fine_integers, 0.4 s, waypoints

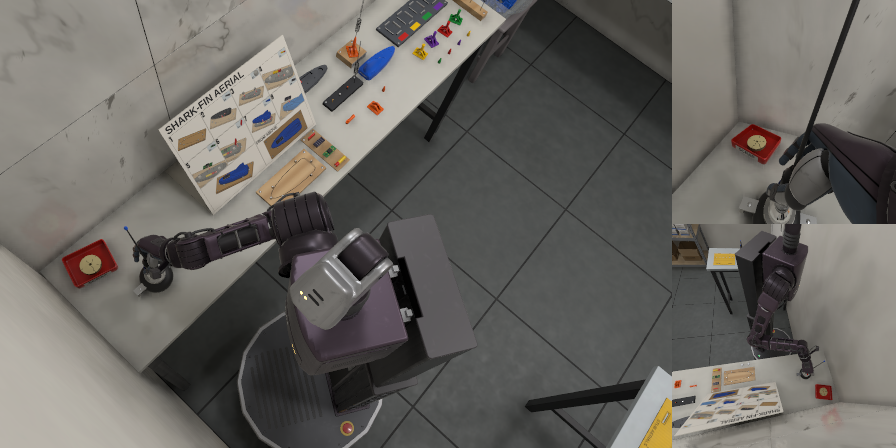R 406 -288 126, 45 21 -87, 42 -91 0, 15, tips 11 21 104, 13 59 105, 5 38 52, -9 36 47, -18 36 43. Base. Camera 206 175 1389, -20 -34 -92, -96 24 12
40604,-28776,12568,-28660,-6364,-7636,1526,1136,2098,10433,1311,5939,10548,550,3828,5237,-859,3583,4705,-1849,3553,4303,0,0,0

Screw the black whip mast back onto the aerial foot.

39043,-28032,12523,-28429,-6744,-7547,1591,1149,1970,10436,1320,5893,10537,553,3618,6027,-851,3490,5128,-1849,3453,4503,3,-2,11
